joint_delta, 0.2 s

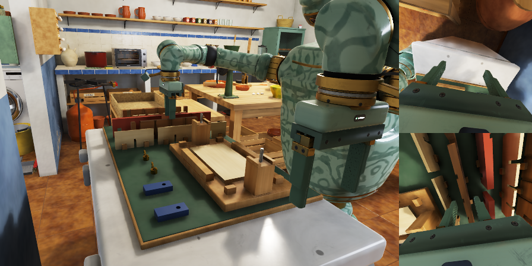R joints 114 51 -97 99 -118 111 6, 528 -273 103, 0 0 -100, 9 -100 0, 40. L joints 114 71 -83 104 149 -135 1, 468 394 166, -1 0 -100, 100 9 -1, 88. Torso joints 233. Base. Camera 740 632 347, -32 -89 -32, -94 33 4

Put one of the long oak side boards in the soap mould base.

R478500498503491480516500 B500500500
